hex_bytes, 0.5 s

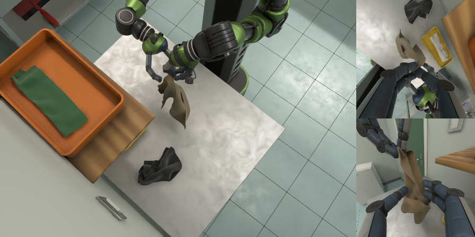R -51 1005 456, 31 21 -93, -95 0 -32, 28, tips 0 -23 146, 12 21 146, -12 22 146. L -13 929 426, -24 97 -2, -97 -25 -8, 0, tips 0 6 145, 12 -4 147, -12 -3 147. Base. Camera 2141, 0 96 28, 100 0 0

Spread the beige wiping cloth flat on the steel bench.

7E181C8B0800800800C75800800800800800800800800800800800800800800800FFF800800800800800800800800800800800800
